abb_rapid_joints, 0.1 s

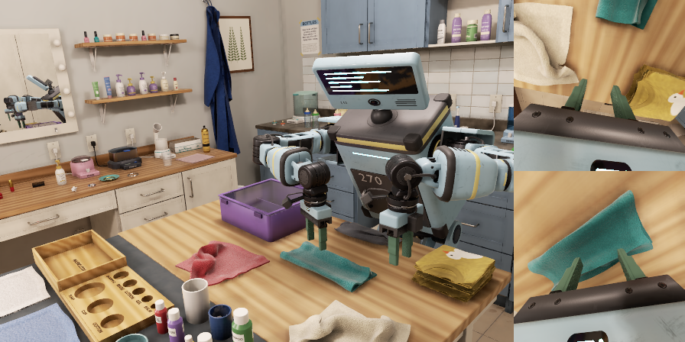R joints 124 10 -95 91 -85 86 -80, 482 14 75, -1 0 -100, -34 -94 1, 65. L joints 132 56 -94 104 98 -94 -43, 508 305 139, 1 0 -100, -100 1 -1, 44. Torso joints 369. Base. Camera 1304 771 619, -61 -75 -27, -76 64 -7
T_ROB_R: MoveAbsJ [123.9,10.2,-94.6,90.9,-85.4,86.5,-79.5], vmax, fine, tool0;
T_ROB_R: g_MoveTo 64.6;
T_ROB_L: MoveAbsJ [131.9,56.1,-94.3,103.6,97.6,-93.6,-42.8], vmax, fine, tool0;
T_ROB_L: g_MoveTo 44.5;
Set_torso [369.1];
Set_base [0.0,0.0,0.0];

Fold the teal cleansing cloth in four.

T_ROB_R: MoveAbsJ [122.6,7.9,-95.2,88.9,-86.8,85.7,-87.6], vmax, fine, tool0;
T_ROB_R: g_MoveTo 65.7;
T_ROB_L: MoveAbsJ [133.6,57.1,-95.5,100.9,98.0,-94.1,-46.6], vmax, fine, tool0;
Set_torso [366.4];
